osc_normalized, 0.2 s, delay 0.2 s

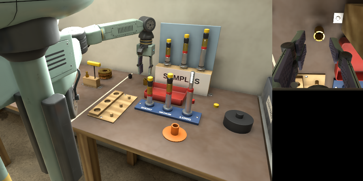R 841 5 843, -1 1 -100, 0 -100 -1, 42. Base. Camera -61 -374 1236, 80 38 -47, 43 -90 -1

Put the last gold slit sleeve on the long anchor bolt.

[-0.002, -0.006, -0.047, 0.000, 0.000, -0.007, 0.30, 0.000, 0.000, 0.000]
